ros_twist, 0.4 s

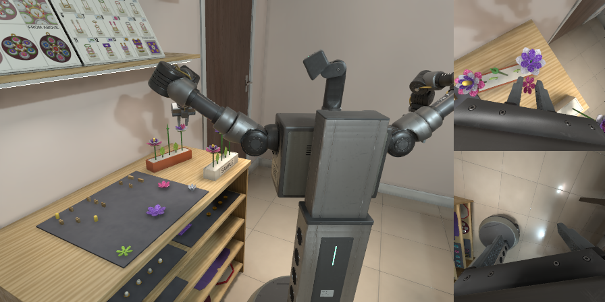R 361 -520 184, 0 0 -100, 0 -100 0, 110. L 470 580 221, 45 13 -88, 29 -96 1, 25. Base. Camera -932 370 654, 92 -1 -38, -1 -100 1

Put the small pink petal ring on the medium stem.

right_twist: {linear: {x: 0.000, y: 0.000, z: 0.000}, angular: {x: 0.00, y: 0.00, z: 0.00}}
right_gripper: {position: 0.110}
left_twist: {linear: {x: 0.023, y: 0.009, z: 0.000}, angular: {x: 0.00, y: 0.00, z: 0.00}}
left_gripper: {position: 0.024}
cmd_vel: {linear: {x: 0.000, y: 0.000}, angular: {z: 0.000}}
